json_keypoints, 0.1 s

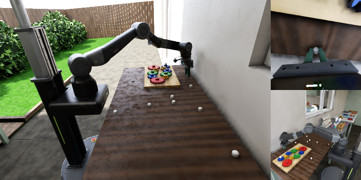R 774 323 14, 16 4 -99, -21 98 0, 20. Base. Camera 441 -816 490, -8 89 -46, 100 4 -8
{"arm": {"points": [754.2, 318.3, 132.5, 778.0, 303.1, 14.1, 769.6, 342.2, 14.2]}, "base": [0.0, 0.0, 0.000]}

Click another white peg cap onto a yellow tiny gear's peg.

{"arm": {"points": [753.6, 317.9, 137.9, 775.4, 312.7, 19.6, 771.2, 332.2, 19.6]}, "base": [-0.1, 0.1, 0.000]}
